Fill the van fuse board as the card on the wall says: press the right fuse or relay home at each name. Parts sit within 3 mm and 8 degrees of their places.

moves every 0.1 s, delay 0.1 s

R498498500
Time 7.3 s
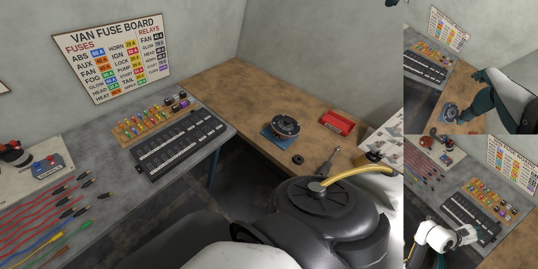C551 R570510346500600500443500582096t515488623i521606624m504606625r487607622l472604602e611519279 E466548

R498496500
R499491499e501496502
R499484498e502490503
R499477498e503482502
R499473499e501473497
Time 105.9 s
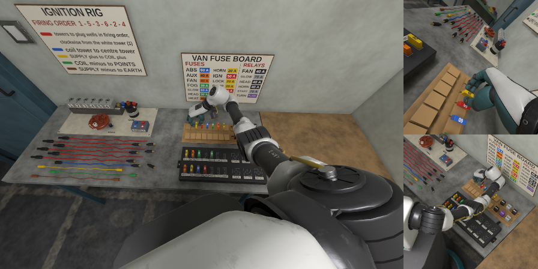C555 R493667387500600500400500504016t515531625i524562625m506562626r490541566l478539559e542604317 E475555

hold
Rt500506499i500496500m500494499
hold
Rt500505500i500495500m500495500
Rt500502500i500495500m500496500
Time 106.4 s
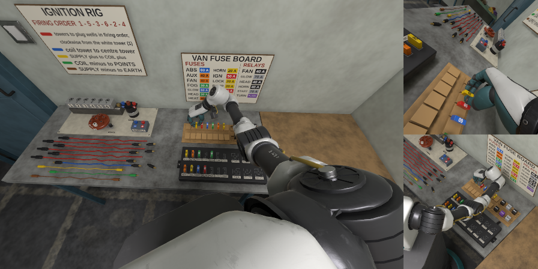C555 R493666387500600500400500504007t515536624i524559625m506557625r490541566l478539559e542605317 E475555

Ri499499500m500499500
R500499499t501510496i498497498m500496497r500500499l501500499
Rt502517493i498494497m500493496r500500497l501500497
Rt502519492i498492496m499491495
R499495499t502518493i499491497r500500497l501500497
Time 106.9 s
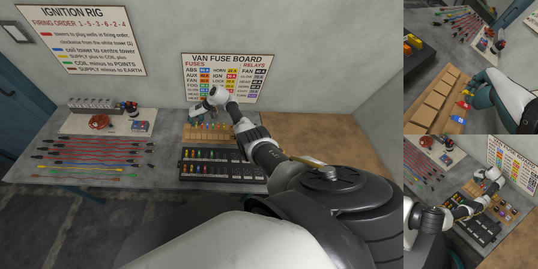C555 R493667387500600500400500504004t515538624i523557625m507556625r490541564l479539557e541604317 E475555

R499487498r500500497
R501476496l500500498
R505465491r500500497l500500498
R510464481
R519476466r500501497l500501498
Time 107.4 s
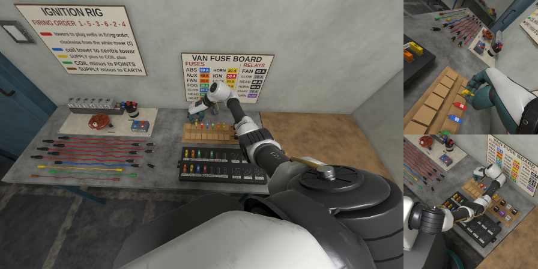C555 R494658385500600500400500504004t515538624i524557625m506556625r491540560l479539554e545606315 E475555

R525489454499500501500
R528497450
R528499449t501517494r499501499l500501499
R528500448
R526499450499501501500
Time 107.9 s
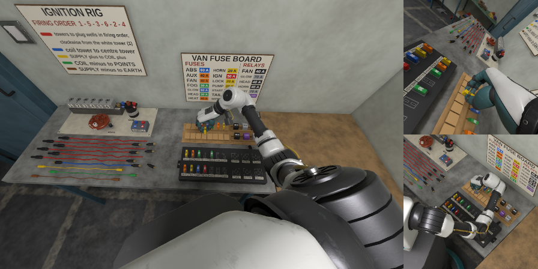C554 R508652362499600500400499504004t515538624i524557625m506556625r490542557l479541552e571614295 E475555

R526499451r500501499l500501499
R523502457
R516509468
R510514480
R504514491
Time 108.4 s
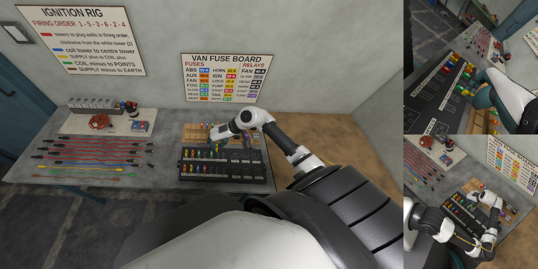C554 R519655341498600500400498505004t515538624i524557625m506556625r490543556l478542551e590608281 E475555

R500510498
hold
hold
hold
hold
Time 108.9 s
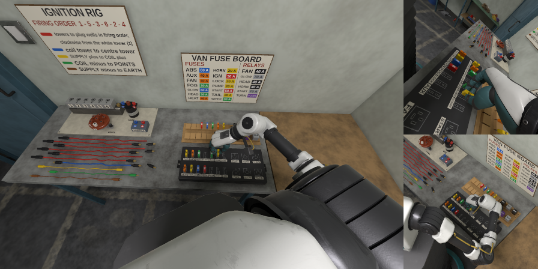C554 R520659340498600499400499505004t515538624i524557625m506556625r490543556l478542551e590609280 E475555

R499499500
R499499501
R499500501
hold
R499499500
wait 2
R499500500500498500500
R498501500500496500500
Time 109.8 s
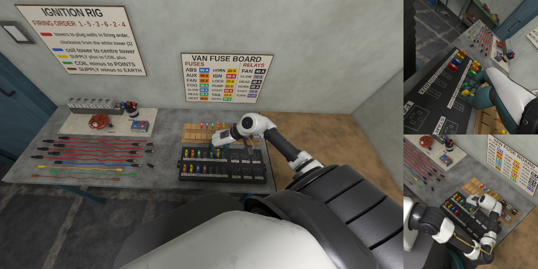C554 R520659340499600499400499505004t515538624i524557625m506556625r490543556l478542551e589609280 E475555

R498502500
R499504499
R499505499
R499506499
R499506500
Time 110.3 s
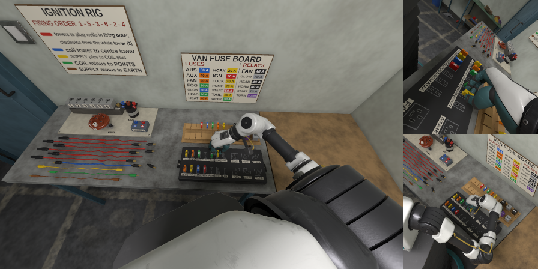C554 R519661340498600499400498502004t515538624i524557625m506556625r490543556l478542551e587611280 E475555

R500506500500500499500
R500505500
hold
hold
R500501500t501509497i499495498m500496498
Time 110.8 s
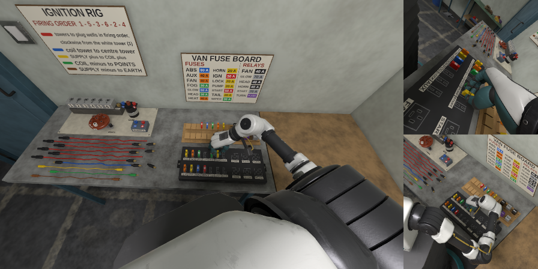C554 R519662340499600500400499501004t515538624i524557625m506556625r490543556l478542551e587611280 E475555

R499499500t499500500i500499500m500499500
Rt500498500i500502500m500502500
Rt500497500i500504500m500504500
Rm500503500
R499498500
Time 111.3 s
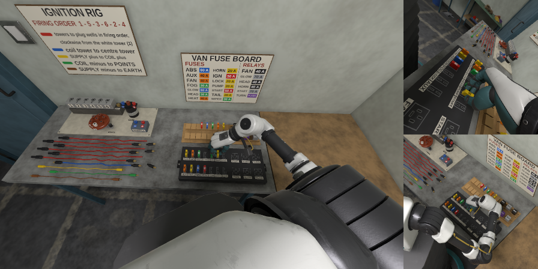C554 R519662340499600499400499501010t515534624i524560625m506559624r490543556l478542551e587611280 E475555

R499490500
R500483500501501500500
R505484499501502499500t500499500m500501500r500498503l500499501
R510491499500503499500t500498500r500498506l501498505
R509499500i500501500m500501500r500498506l500498504
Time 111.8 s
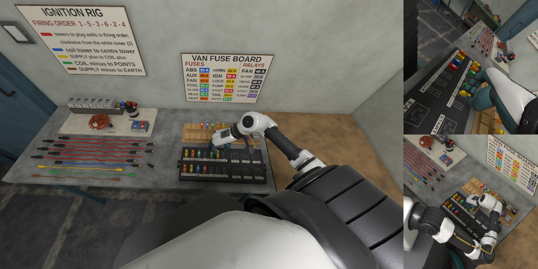C554 R522657340500600500400500504013t515533624i524561625m506561625r490541559l478541553e592607281 E475555

R505503500r500500503l501499506
R501506499r500500502
R500507500r500500502l501499504
R499508500r500500502l500500502
R500512500m501501501r500500502l500500501
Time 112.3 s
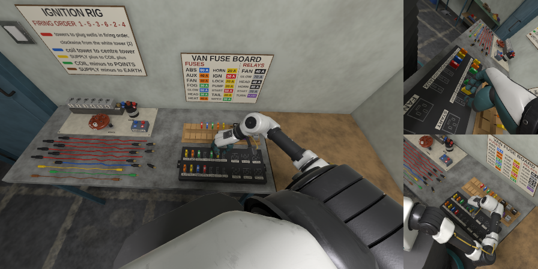C554 R523659340499600500400499505013t515532624i524560624m506560624r490540564l479539559e592607280 E475555

R501514501m501502501r500500502
R502516501i500505502m501503502
R502515501i500506503m500504503
Ri500507503m500505503
Ri501508503m500506503
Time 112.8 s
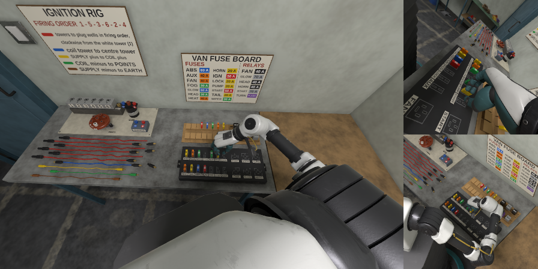C554 R523661341498600500400498504011t515532624i523557623m506558624r490540566l479539560e591608280 E475555

Ri501509504m501507504
Ri501510504
R501504501i501511504m501508504
R499491502i501512503m501508503
R491484513i501511503m500507503
R482485530i500502500m500502500
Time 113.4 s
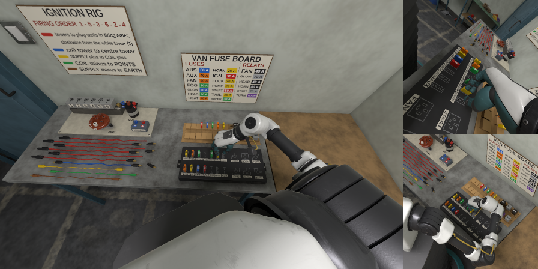C554 R523658341499600500400499505019t515532624i524567627m507566627r490540566l479539560e591607282 E475555

R476492544i500495498m499496498
R474498550i500493498
R474500552501499500500
R475501551
R476500550m500499500
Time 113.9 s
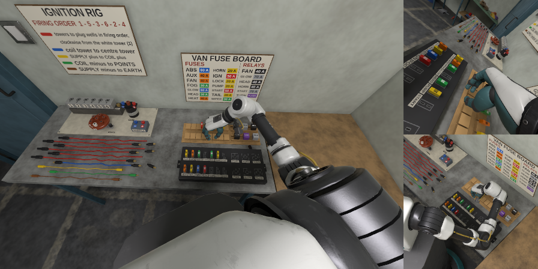C554 R511657364499600500400499504016t515532624i524562626m506563626r490540566l479539560e566613300 E475555

R477500548
R480502542
R484506531
R490509519501500499500
R496510508
